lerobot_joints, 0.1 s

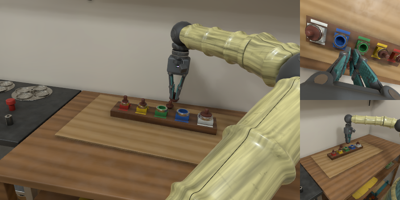R joints 127 41 59 83 -63 -89 37, 826 -296 129, 0 0 -100, 4 100 0, 10. Torso joints 412. Base. Camera 14 -314 461, 90 13 -42, 18 -98 7
{"j1.pos": 127.1, "j2.pos": 41.1, "j3.pos": 58.9, "j4.pos": 83.3, "j5.pos": -62.7, "j6.pos": -88.7, "j7.pos": 36.7, "grip.pos": 9, "t1.pos": 412.5, "forward.pos": 0.0, "left.pos": 0.0, "turn_left.pos": 0.0}

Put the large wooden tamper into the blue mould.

{"j1.pos": 128.2, "j2.pos": 44.8, "j3.pos": 58.0, "j4.pos": 86.1, "j5.pos": -63.8, "j6.pos": -89.2, "j7.pos": 35.8, "grip.pos": 7, "t1.pos": 412.5, "forward.pos": 0.0, "left.pos": 0.0, "turn_left.pos": 0.0}
